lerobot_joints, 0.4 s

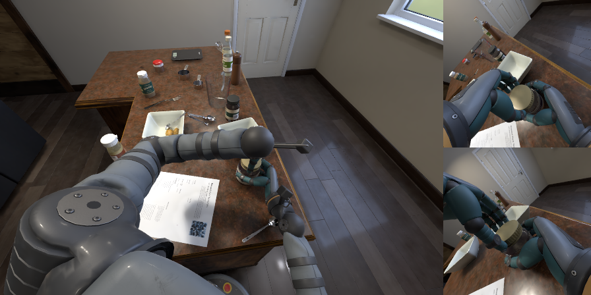R joints 12 1 -42 85 -136 18 -135, 432 184 970, 0 97 -26, 100 1 0, 60, tips 18 7 124, 21 82 125, 4 83 125, -13 86 121, -27 82 109. L joints 47 40 -52 124 25 -114 86, 431 174 1025, 0 -1 -100, -83 -55 0, 60, tips 9 -9 124, 21 -85 126, 4 -82 125, -12 -78 122, -28 -80 109. Torso joints 833. Camera 116 48 1470, 51 39 -76, 61 -80 0
{"right_j1.pos": 12.4, "right_j2.pos": 1.2, "right_j3.pos": -42.1, "right_j4.pos": 84.7, "right_j5.pos": -135.9, "right_j6.pos": 18.2, "right_j7.pos": -135.2, "right_grip.pos": 63, "right_thumb_x.pos": 18.2, "right_thumb_y.pos": 7.1, "right_thumb_z.pos": 124.1, "right_index_x.pos": 20.8, "right_index_y.pos": 81.6, "right_index_z.pos": 125.0, "right_middle_x.pos": 4.1, "right_middle_y.pos": 83.0, "right_middle_z.pos": 125.3, "right_ring_x.pos": -12.8, "right_ring_y.pos": 85.6, "right_ring_z.pos": 121.3, "right_little_x.pos": -27.1, "right_little_y.pos": 82.4, "right_little_z.pos": 109.3, "left_j1.pos": 46.6, "left_j2.pos": 39.6, "left_j3.pos": -52.3, "left_j4.pos": 124.0, "left_j5.pos": 24.9, "left_j6.pos": -114.3, "left_j7.pos": 85.6, "left_grip.pos": 62, "left_thumb_x.pos": 9.2, "left_thumb_y.pos": -8.5, "left_thumb_z.pos": 123.9, "left_index_x.pos": 20.9, "left_index_y.pos": -84.5, "left_index_z.pos": 125.7, "left_middle_x.pos": 4.3, "left_middle_y.pos": -82.2, "left_middle_z.pos": 125.2, "left_ring_x.pos": -12.2, "left_ring_y.pos": -78.4, "left_ring_z.pos": 121.5, "left_little_x.pos": -27.6, "left_little_y.pos": -80.3, "left_little_z.pos": 109.1, "t1.pos": 832.8}

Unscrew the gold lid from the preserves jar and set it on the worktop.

{"right_j1.pos": 12.1, "right_j2.pos": 1.0, "right_j3.pos": -41.8, "right_j4.pos": 84.7, "right_j5.pos": -136.3, "right_j6.pos": 18.2, "right_j7.pos": -135.2, "right_grip.pos": 47, "right_thumb_x.pos": 14.2, "right_thumb_y.pos": 37.1, "right_thumb_z.pos": 120.1, "right_index_x.pos": 20.6, "right_index_y.pos": 66.0, "right_index_z.pos": 123.1, "right_middle_x.pos": 4.4, "right_middle_y.pos": 73.3, "right_middle_z.pos": 123.4, "right_ring_x.pos": -12.4, "right_ring_y.pos": 81.8, "right_ring_z.pos": 121.8, "right_little_x.pos": -26.9, "right_little_y.pos": 81.5, "right_little_z.pos": 109.4, "left_j1.pos": 45.2, "left_j2.pos": 45.7, "left_j3.pos": -51.0, "left_j4.pos": 126.7, "left_j5.pos": 29.1, "left_j6.pos": -103.4, "left_j7.pos": 75.3, "left_grip.pos": 81, "left_thumb_x.pos": 13.8, "left_thumb_y.pos": -0.5, "left_thumb_z.pos": 123.9, "left_index_x.pos": 21.0, "left_index_y.pos": -92.2, "left_index_z.pos": 125.7, "left_middle_x.pos": 4.3, "left_middle_y.pos": -92.0, "left_middle_z.pos": 125.2, "left_ring_x.pos": -12.2, "left_ring_y.pos": -92.4, "left_ring_z.pos": 121.5, "left_little_x.pos": -27.7, "left_little_y.pos": -94.4, "left_little_z.pos": 107.1, "t1.pos": 832.8}
